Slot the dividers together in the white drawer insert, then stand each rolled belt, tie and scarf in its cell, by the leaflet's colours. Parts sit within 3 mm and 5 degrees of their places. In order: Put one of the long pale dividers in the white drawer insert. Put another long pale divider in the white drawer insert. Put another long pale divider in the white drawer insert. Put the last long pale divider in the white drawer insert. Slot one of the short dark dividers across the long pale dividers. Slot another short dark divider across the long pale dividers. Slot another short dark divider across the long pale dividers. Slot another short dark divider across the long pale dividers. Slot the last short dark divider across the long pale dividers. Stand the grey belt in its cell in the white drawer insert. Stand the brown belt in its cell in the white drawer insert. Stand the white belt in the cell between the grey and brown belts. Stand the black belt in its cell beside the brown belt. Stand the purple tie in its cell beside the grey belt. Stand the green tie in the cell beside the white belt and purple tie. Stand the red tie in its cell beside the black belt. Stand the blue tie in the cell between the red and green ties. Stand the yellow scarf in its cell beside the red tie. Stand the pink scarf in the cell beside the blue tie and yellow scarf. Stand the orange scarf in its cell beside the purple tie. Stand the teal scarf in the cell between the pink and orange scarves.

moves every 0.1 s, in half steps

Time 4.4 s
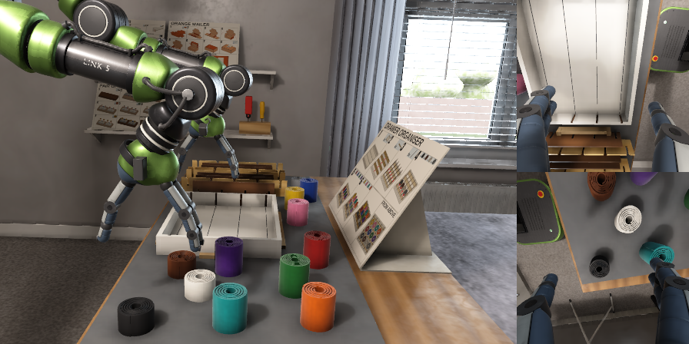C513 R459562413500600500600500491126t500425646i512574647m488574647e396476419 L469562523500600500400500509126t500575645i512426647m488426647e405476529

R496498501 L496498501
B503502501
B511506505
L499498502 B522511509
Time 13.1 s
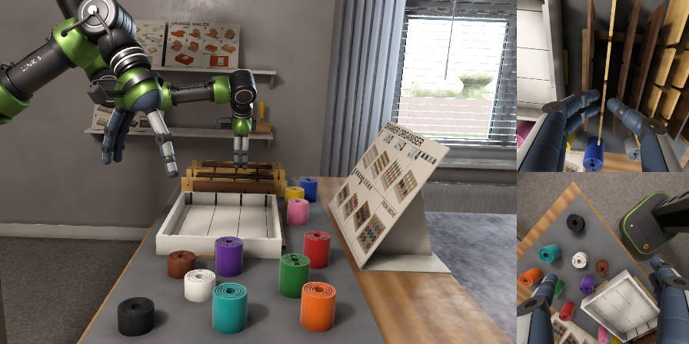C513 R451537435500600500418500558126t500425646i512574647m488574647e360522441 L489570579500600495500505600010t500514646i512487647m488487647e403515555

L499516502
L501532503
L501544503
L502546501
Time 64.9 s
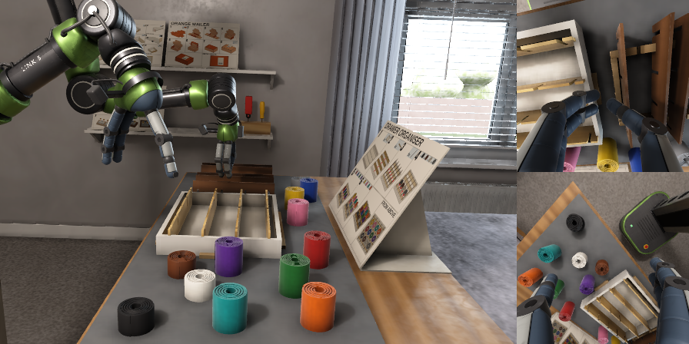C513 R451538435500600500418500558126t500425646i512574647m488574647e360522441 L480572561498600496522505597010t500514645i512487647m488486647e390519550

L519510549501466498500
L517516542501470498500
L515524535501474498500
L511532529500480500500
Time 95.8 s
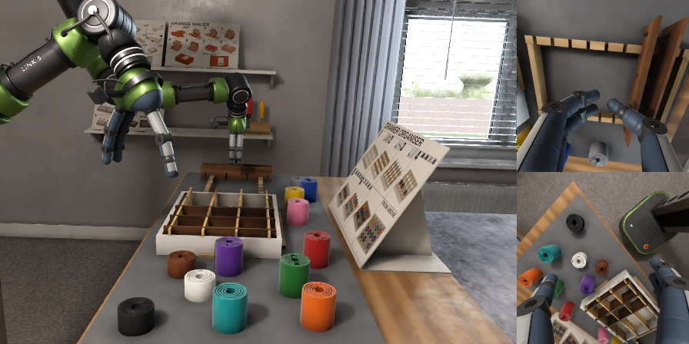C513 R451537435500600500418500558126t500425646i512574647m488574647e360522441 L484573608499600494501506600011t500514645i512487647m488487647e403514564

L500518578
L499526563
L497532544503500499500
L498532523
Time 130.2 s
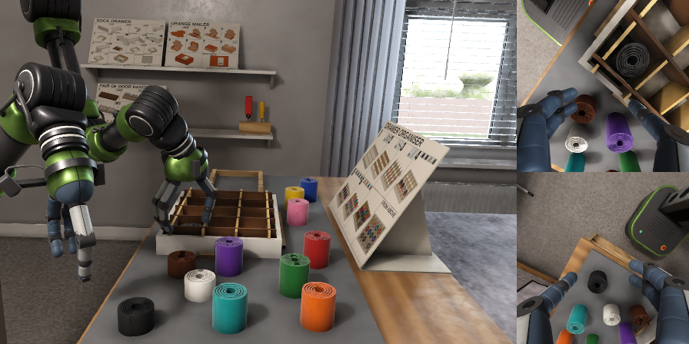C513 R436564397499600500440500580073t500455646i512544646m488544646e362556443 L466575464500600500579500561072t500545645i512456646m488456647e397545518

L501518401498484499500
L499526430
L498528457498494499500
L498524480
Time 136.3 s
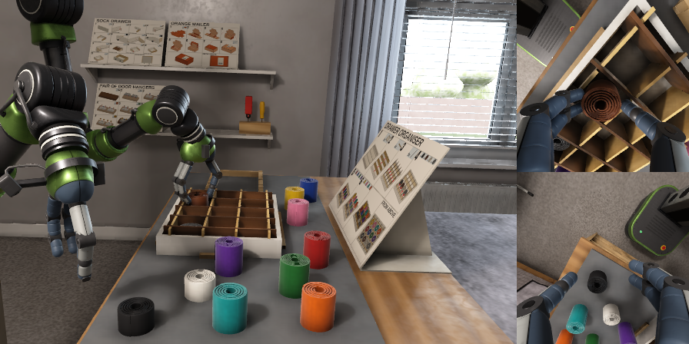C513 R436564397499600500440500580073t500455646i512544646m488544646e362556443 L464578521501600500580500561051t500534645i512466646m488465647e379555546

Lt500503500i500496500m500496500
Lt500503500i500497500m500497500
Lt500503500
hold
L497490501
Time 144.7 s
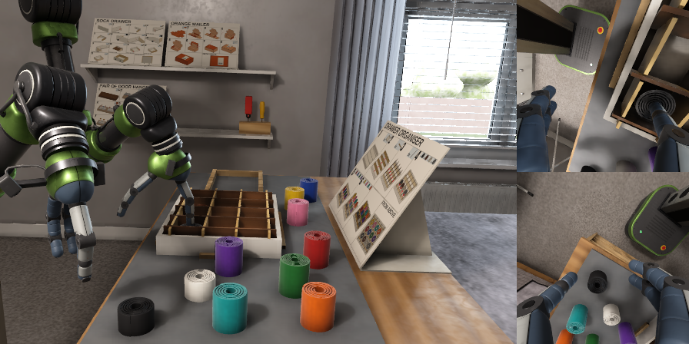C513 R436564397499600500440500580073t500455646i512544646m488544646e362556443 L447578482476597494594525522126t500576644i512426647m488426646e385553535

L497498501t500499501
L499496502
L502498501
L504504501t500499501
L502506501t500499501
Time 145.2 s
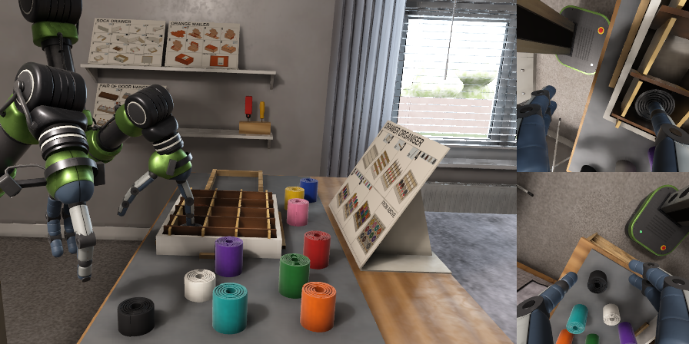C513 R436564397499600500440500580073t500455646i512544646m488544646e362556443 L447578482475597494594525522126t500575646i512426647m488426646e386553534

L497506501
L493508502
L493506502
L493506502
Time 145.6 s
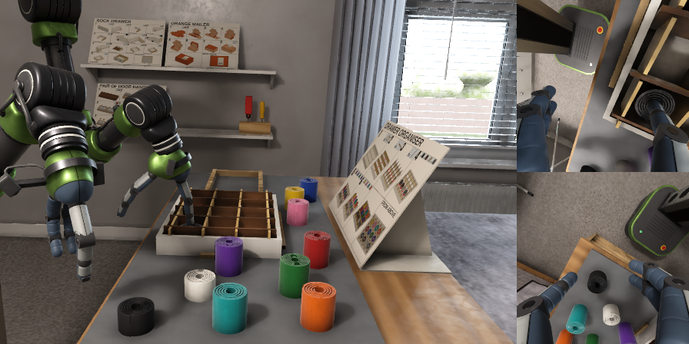C513 R436564397500600500440500580073t500455646i512544646m488544646e362556443 L447578481477597494594524522126t500575646i512426647m488426646e385553535

L495506502
Lt500499500
hold
hold
R512498513 L497488503t500490500i500508500m500509500
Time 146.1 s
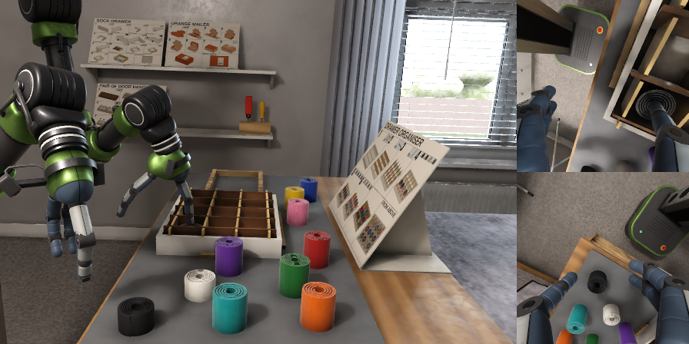C513 R436564397500600500440500580073t500455646i512544646m488544646e362556443 L447578482477597494595524522126t500576645i512427647m488426647e385553535

R531498528500496500500 L498468506t500487500i500512500m500512500
R554498546500494500500 L505446523499498502500t500488500i500511499m500511499
R572498561501492498500 L512436544502496501500t500488500i500510500m500511500
R588500575501490498500 L518442574503492497500t500488500i500511500m500512500
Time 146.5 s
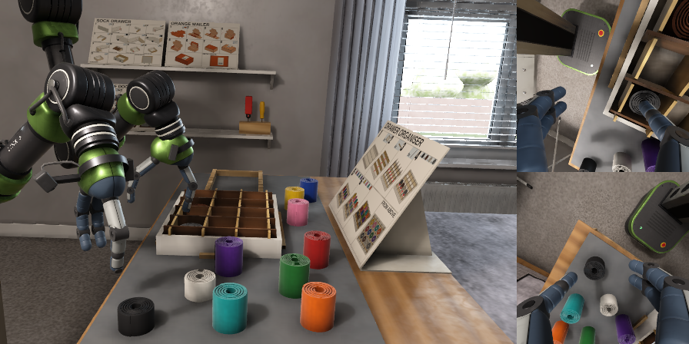C513 R447564405500600500437500577073t500455646i512544646m488544646e366556441 L448569486476597494594525524100t500559646i512442647m488442647e387552534

R598500583501488498500 L526456596504490495500t500488500i500512500m500512500
R599502586500488500500 L531474611504488495500t500489500i500511500m500511500
R596508583500488500500 L533484618506486496500t500497500i500501500m500502500
R588522575501490498500 L534492620506486494500t500489500i500507500m500508500
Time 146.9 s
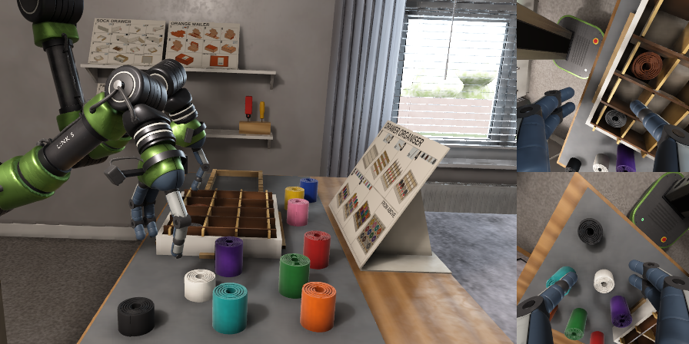C513 R465565420499600500431500573073t500455646i512544646m488544646e379555440 L454564506479598495593521531079t500548646i512451647m488453647e387553539

R578538568501492498500 L535496625506486494500t500498500i500501500m500501500
R562554553501494498500 L535498625505486493500t500490500i500509500m500509500
R546564539501494498500 L535498625505486493500t500502500i500501500m500501500
R526562524 L535498625505486493500m500499500
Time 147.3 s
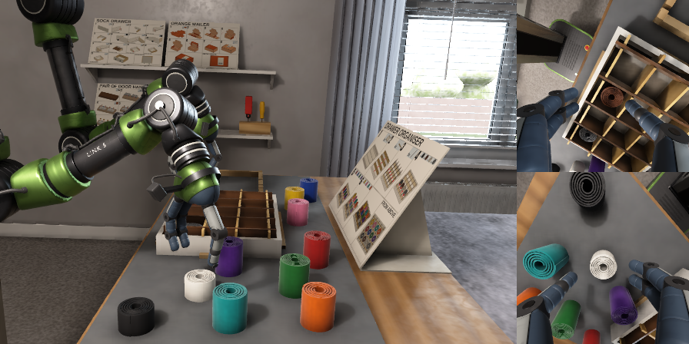C513 R476575429499600500428500570073t500455646i512544646m488544646e385554441 L461564528483598495590517540068t500542646i512457647m488458647e386554545

R512552513 L535498625507486492500
R502536505 L537500623507486492500
R499522502 L537500623505486491500
L537500623505486493500
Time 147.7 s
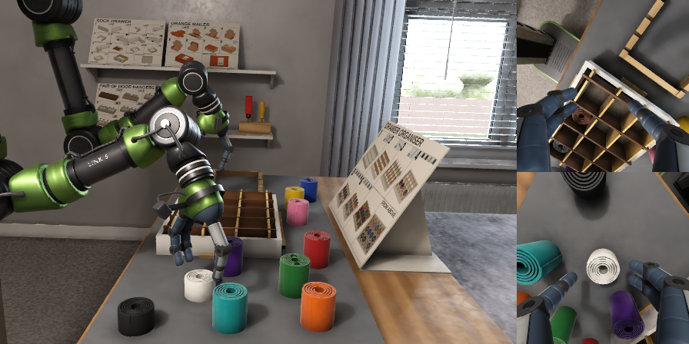C513 R477582431500600500428500569073t500455646i512544646m488544646e383555441 L468564551488599497587512548072t500545646i512456647m488456647e387554549

L537498625505486493500
L537498625505484493500
L535500625505484493500
L535498623505486491500
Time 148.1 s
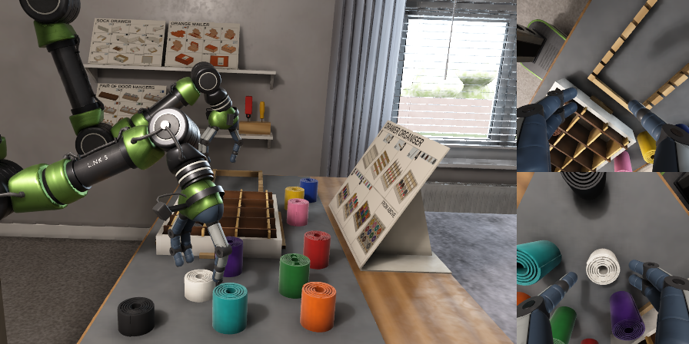C513 R477582431500600500428500569073t500455646i512544646m488544646e383555441 L475564573492600497582508556072t500545646i512456647m488456647e391553554

L535500623505486491500
L537498623503486491500
L535498623503486492500
L532498613503486492500
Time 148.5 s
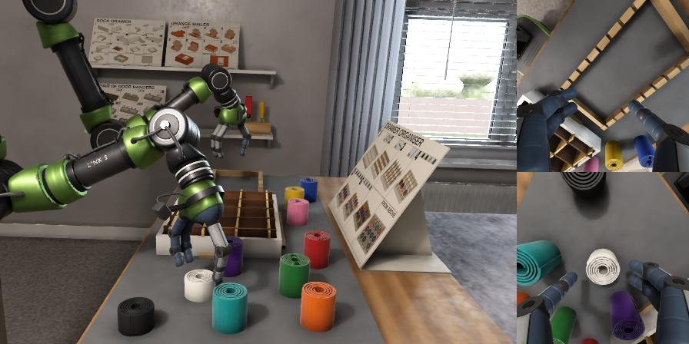C513 R477582431500600500428500569073t500455646i512544646m488544646e382555441 L481564595497600498577504563072t500545646i512456647m488456647e397551561

L529498599505488493500
L522498576504490495500
L516498552
L508498530501496496500
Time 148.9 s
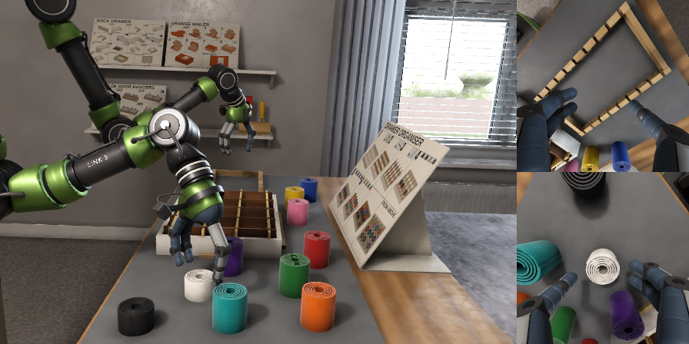C513 R477582431500600500428500569073t500455646i512544646m488544646e382555441 L485564609499600499574501568072t500545646i512456647m488456647e402548566

L504498518
hold
hold
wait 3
L497498497
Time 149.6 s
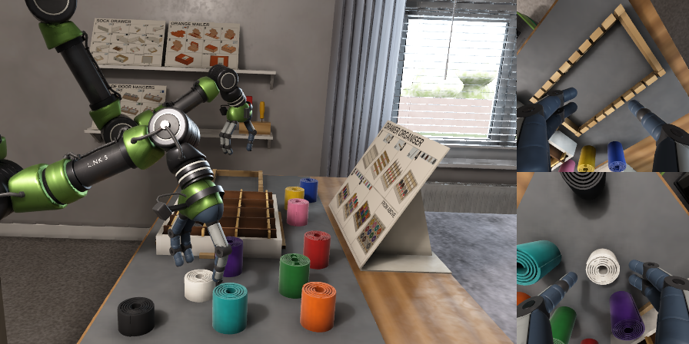C513 R477582431500600500428500569073t500455646i512544646m488544646e382555441 L486564610500600500573500568072t500545646i512456647m488456647e403548567

L498498495
hold
hold
hold
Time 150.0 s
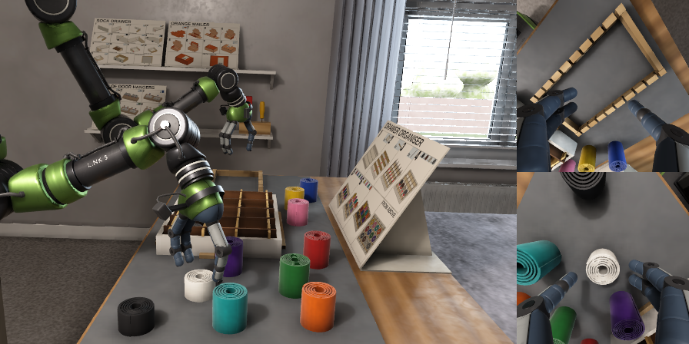C513 R477582431500600500428500569073t500455646i512544646m488544646e382555441 L486564610500600500573500568072t500545646i512456647m488456647e402548567

R499512497t500504500i500495501m500495501
R501522498t500505500
R499528497t500505500i500495500m500495500
R498526499t500505500i500495500m500495500
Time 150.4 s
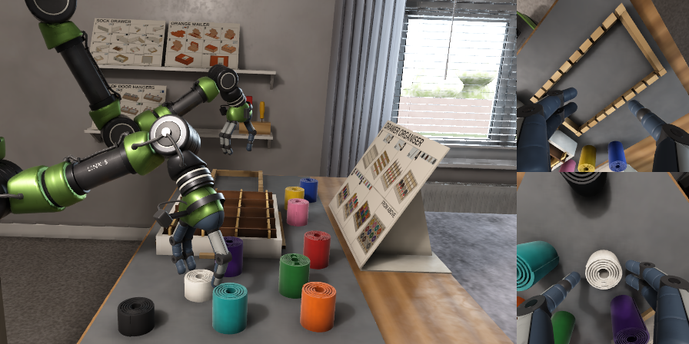C513 R477586430500600500428500569063t500459646i512539647m488539647e382555441 L486564610500600500573500568072t500545646i512456647m488456647e402548567

R498518499t500505500i500495500m500495500
Rt500505500i500495500m500495500
Rt500505500i500495500m500495500
Rt500505500i500495500m500495500
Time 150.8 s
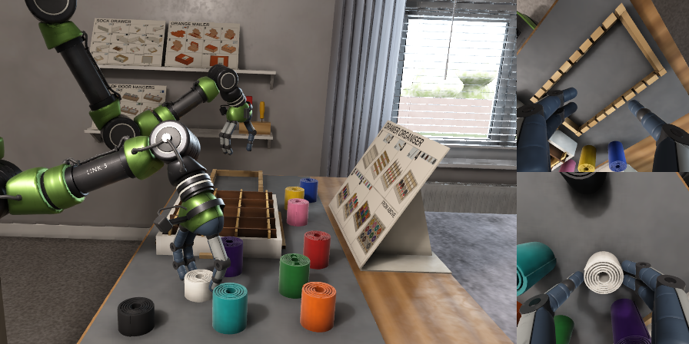C513 R477587431500600500428500569051t500465646i512534647m488533647e381555441 L486564610500600500573500568072t500545646i512456647m488456647e402548567

Rt500505500i500495500m500495500
R498496499t500501500i500499500m500499500
R497482501t500509498i500493499m500493499
R497464503t500518495i500486497m500487497
R495442513t500524492i500481495m500482495
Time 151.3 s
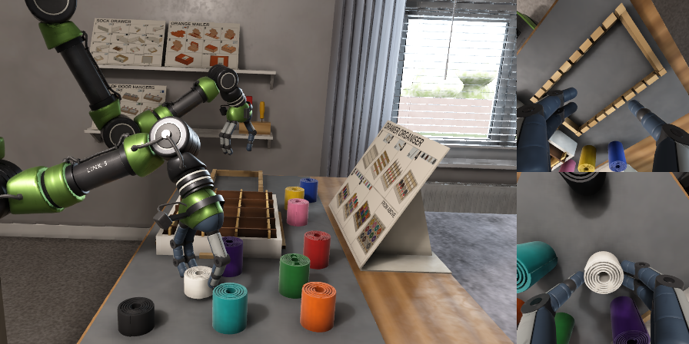C513 R477585431500600500428500569048t500467645i512533647m488532647e382555441 L486564610500600500573500568072t500545646i512456647m488456647e402548567

R493426527500498500500m500482495
R491422550500496500500i500480495m500481495
R488428570502494501500
R484442588501494503500t500522494
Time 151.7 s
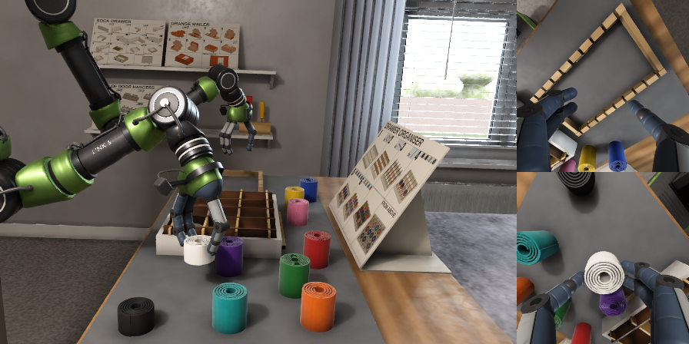C513 R476572439501600500427500568047t500468645i512533647m488532647e385554443 L486564610500600500573500568072t500545646i512456647m488456647e402548567

R481456602501494503500
R480472612500494500500
R480482618500492500500
R477492619500492500500
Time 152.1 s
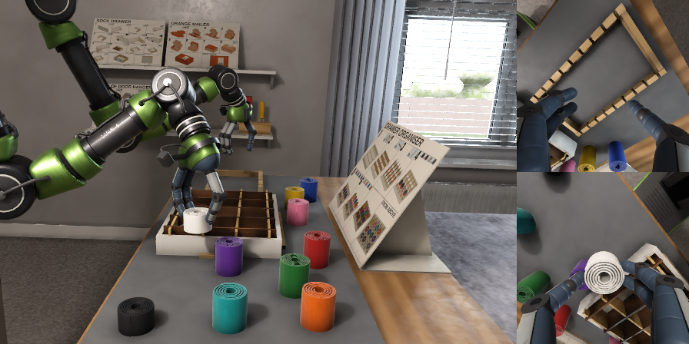C513 R473566458500600500424500565047t500468645i512533647m488532647e387554448 L486564610500600500573500568072t500545646i512456647m488456647e402548567

R477496619502492501500
R478500617502494501500
R480500616502494501500
R481504610502494501500
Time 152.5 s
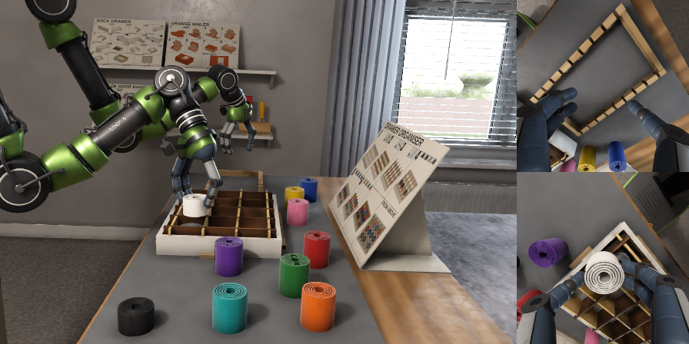C513 R469566479500600500421500562047t500468645i512533647m488532647e389553454 L486564610500600500573500568072t500545646i512456647m488456647e402548567

R482506606502492501500
R482512593
R483514583502494501500
R487518561
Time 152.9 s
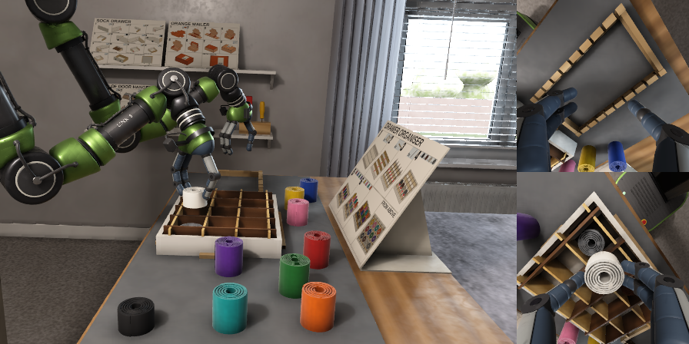C513 R466568497500600500419500559047t500468645i512533647m488532647e391551460 L486564610500600500573500568072t500545646i512456647m488456647e402548567

R490518541
R495516520
R495512507
hold
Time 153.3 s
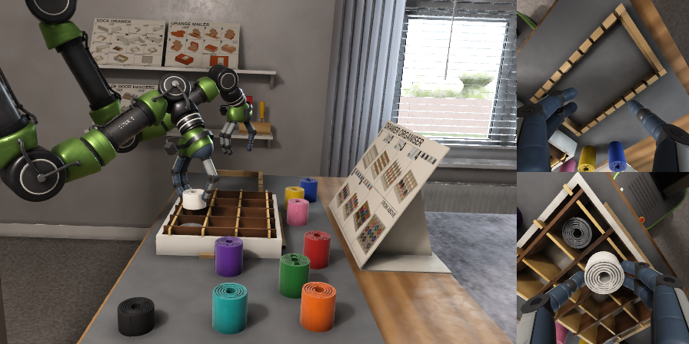C513 R465571503500600500418500558047t500468645i512533647m488532647e391551462 L486564610500600500573500568072t500545646i512456647m488456647e402548567

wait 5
R499498497
hold
hold
R499510497
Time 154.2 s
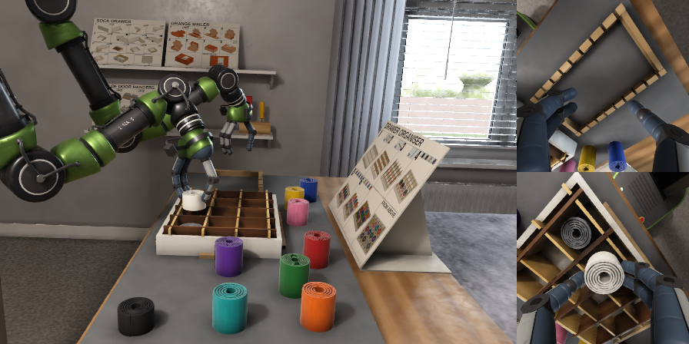C513 R465572503500600500418499558047t500468645i512533647m488532647e391551462 L486564610500600500573500568072t500545646i512456647m488456647e402548567

R499522497
R497528497
R499524497501498498500
R498518499
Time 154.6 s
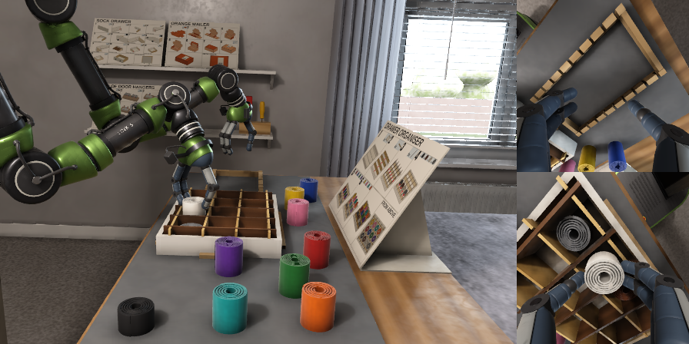C513 R465576503500600500418500557047t500468645i512533647m488532647e389551461 L486564610500600500573500568072t500545646i512456647m488456647e402548567

R498512499
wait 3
Rt500516496i500484496m500485496
Rt500506499i500495499m500495499
Rt500499500i500501500m500501500
Rt500498500i500502500m500502500
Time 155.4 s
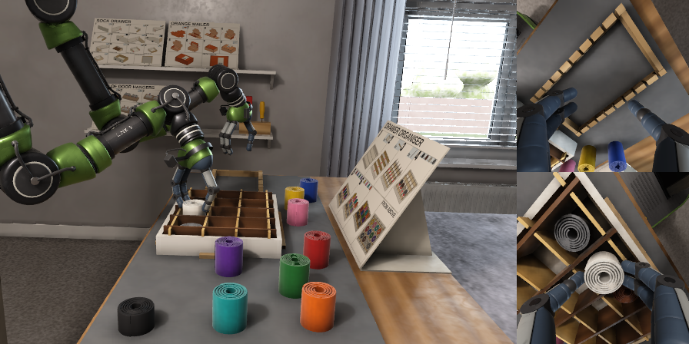C513 R465578503500600500418500557049t500467645i512534647m488533647e389552460 L486564610500600500573500568072t500545646i512456647m488456647e402548567

Rt500497500i500503500m500503500
Rt500497500i500504500m500504500
Rt500497500
Rt500497500i500502500
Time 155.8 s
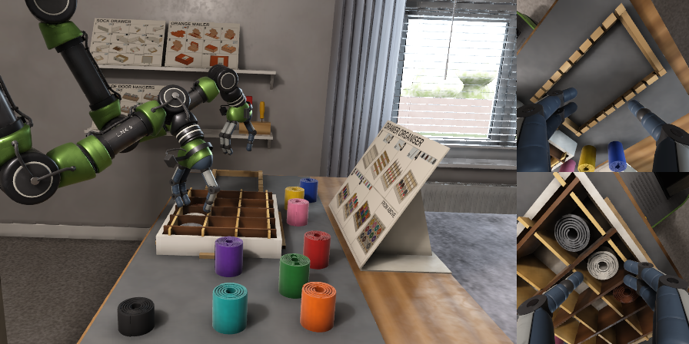C513 R465577503500600500418500557058t500463645i512538647m488537647e389552460 L486564610500600500573500568072t500545646i512456647m488456647e402548567

hold
R499490497t500498501
R499482497
R499476497
R497478497
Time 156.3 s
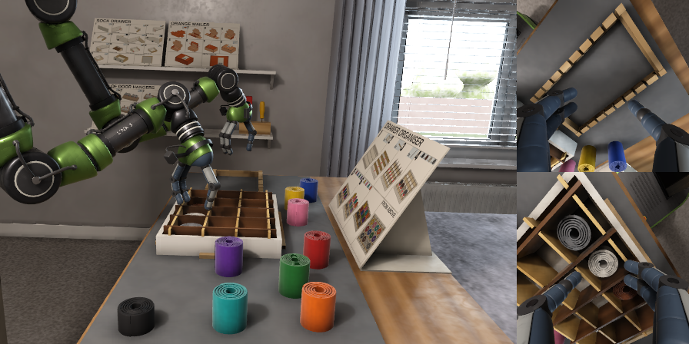C513 R465575503500600501418500557060t500461646i512538647m488537647e389551461 L486564610500600500573500568072t500545646i512456647m488456647e402548567

R496484499
hold
hold
hold
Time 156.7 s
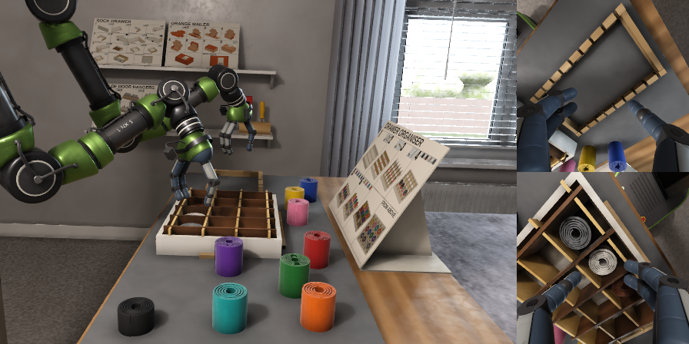C513 R465573503500600500418500557060t500461646i512538647m488537647e390551461 L486564610500600500573500568072t500545646i512456647m488456647e402548567

R497484497499500502500t500496500i500504500m500505500
R492472493501498503500t500488500i500512500m500513500
R478470484503492510500t500480500i500520500m500521500
R461478472507486515500t500476500i500521500m500524500
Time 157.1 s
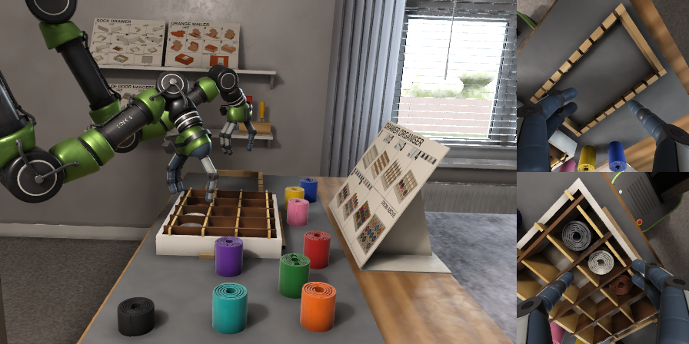C513 R463569502497600501416496555091t500445646i512553647m488554647e390551461 L486564610500600500573500568072t500545646i512456647m488456647e402548567

R446488460511480523500t500476500i500520501m500523500
R439498455515478524500i500513500
R442512459513478524500t500492499i500511499m500508499
R451524464512482521500i500506499
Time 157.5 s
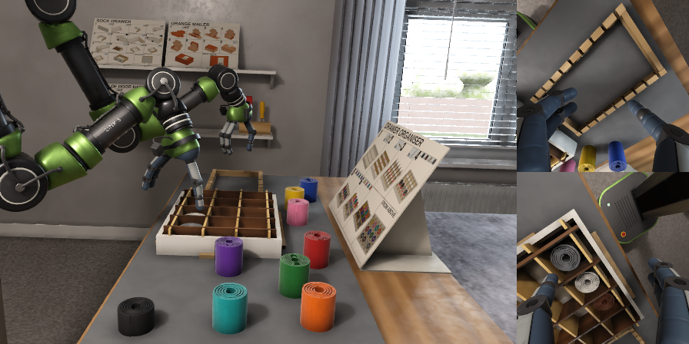C513 R452570495482598508412480542126t500425646i512572647m488573647e386553455 L486564610500600500573500568072t500545646i512456647m488456647e402548567

R464530475508488513500
R480530484506494508500m500501500
R489524494
R495516496
